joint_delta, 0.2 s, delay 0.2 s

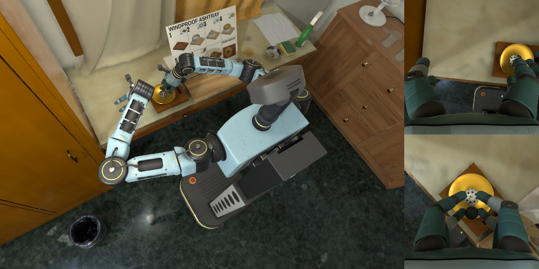R joints 69 1 -71 78 56 -79 111, 519 128 896, 27 31 -91, 76 -65 0, 16, tips 19 -16 131, 19 16 131, -19 18 131, -19 -18 131. L joints 76 78 -71 127 68 -79 145, 483 305 958, 47 5 -88, 10 -100 0, 112, tips 19 77 125, 19 -77 125, -19 -77 124, -19 77 125. Torso joints 643. Base. Camera -107 453 1903, 28 -31 -91, -52 -85 13

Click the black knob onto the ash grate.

R502445487395494547466501t500500500i500500501m500482493r500519493 L500500500500500499500499i500500500m500499499r500501499 B500500500
